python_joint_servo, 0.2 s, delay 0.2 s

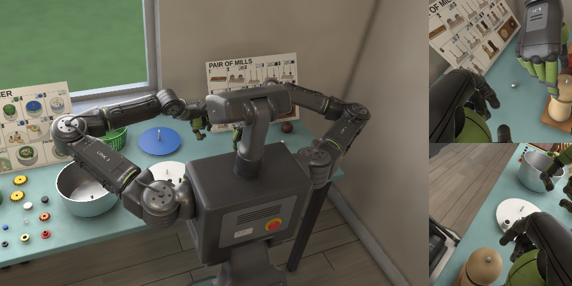R joints 84 61 -76 117 125 -76 -30, 319 -156 175, -31 0 -95, 1 100 0, 41, tips 15 8 125, 15 85 126, 6 44 74, -10 40 66, -21 39 60. L joints 103 38 -91 120 93 -49 48, 370 -26 217, -28 -28 -92, -71 70 0, 13, tips 18 -27 107, 17 -67 108, 6 -44 74, -10 -40 66, -22 -39 59. Torso joints 368. Base. Camera -544 343 1079, 68 -30 -67, -35 -94 6
right.servo_j([1.463, 1.064, -1.332, 2.038, 2.179, -1.328, -0.516])
right.gripper.move(0.041)
right.move_thumb(0.015, 0.008, 0.125)
right.move_index(0.015, 0.085, 0.126)
right.move_middle(0.006, 0.044, 0.074)
right.move_ring(-0.010, 0.040, 0.066)
right.move_little(-0.021, 0.039, 0.060)
left.servo_j([1.795, 0.663, -1.590, 2.090, 1.628, -0.858, 0.846])
left.gripper.move(0.013)
left.move_thumb(0.018, -0.027, 0.107)
left.move_index(0.017, -0.067, 0.108)
left.move_middle(0.006, -0.044, 0.074)
left.move_ring(-0.010, -0.040, 0.066)
left.move_little(-0.022, -0.039, 0.059)
torso.move(0.368)
base.move(0.000, 0.000, 0.000)

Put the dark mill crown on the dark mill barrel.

right.servo_j([1.461, 0.893, -1.324, 1.675, 2.168, -1.456, -0.671])
right.gripper.move(0.046)
right.move_thumb(0.015, 0.005, 0.125)
right.move_index(0.016, 0.089, 0.126)
right.move_middle(0.006, 0.044, 0.073)
left.servo_j([1.797, 0.663, -1.588, 2.089, 1.632, -0.860, 0.845])
left.move_thumb(0.017, -0.027, 0.106)
left.move_little(-0.021, -0.039, 0.059)
torso.move(0.367)
